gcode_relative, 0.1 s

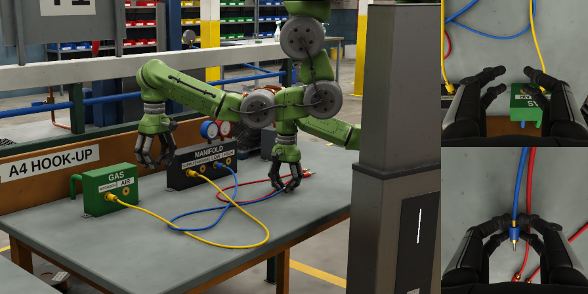R 332 58 15, 1 0 -100, 87 49 1, 10, tips 18 -13 146, 18 13 146, -18 16 147, -18 -17 146. L 345 507 156, 0 0 -100, -25 97 0, 29, tips 18 22 146, 18 -23 147, -18 -23 147, -18 23 146. Base. Camera -1124 1128 609, 84 -48 -25, -49 -87 0

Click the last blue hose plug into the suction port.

T1 G91 G1 X0.0 Y0.0 Z0.0 A0.0 B0.0 C0.0 S3.3
T1 M100 (index) 0.0 -1.1 0.0
T2 G91 G1 X0.0 Y0.0 Z0.0 A0.0 B0.0 C0.0 S29.7
